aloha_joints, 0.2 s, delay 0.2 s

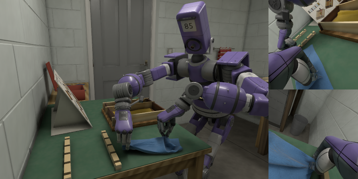R joints 112 -1 -76 36 87 -55 -24, 684 86 31, 0 0 -100, 56 83 0, 0, tips 15 41 123, 17 54 124, 7 45 63, -10 43 56. L joints 97 55 -68 121 59 -66 32, 506 123 39, 0 1 -100, -84 55 0, 0, tips 14 -40 123, 16 -54 124, 7 -45 63, -10 -43 56. Torso joints 338. Base. Camera 1016 556 395, -60 -77 -23, -79 61 1
[1.685, 0.954, -1.188, 2.104, 1.024, -1.146, 0.554, 0.00, 0.014, -0.040, 0.123, 0.016, -0.054, 0.124, 0.007, -0.045, 0.063, -0.010, -0.043, 0.056, 1.963, -0.023, -1.326, 0.633, 1.515, -0.969, -0.423, 0.00, 0.015, 0.041, 0.123, 0.017, 0.054, 0.124, 0.007, 0.045, 0.063, -0.010, 0.043, 0.056, 0.338, 0.000, 0.000, 0.000]

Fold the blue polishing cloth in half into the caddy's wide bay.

[1.653, 0.924, -1.207, 2.115, 0.957, -1.143, 0.598, 0.00, 0.018, -0.062, 0.113, 0.021, -0.031, 0.113, 0.007, -0.045, 0.063, -0.010, -0.042, 0.056, 1.963, -0.023, -1.326, 0.633, 1.515, -0.968, -0.422, 0.00, 0.018, 0.063, 0.112, 0.021, 0.032, 0.113, 0.007, 0.045, 0.063, -0.010, 0.042, 0.056, 0.338, 0.000, 0.000, 0.000]
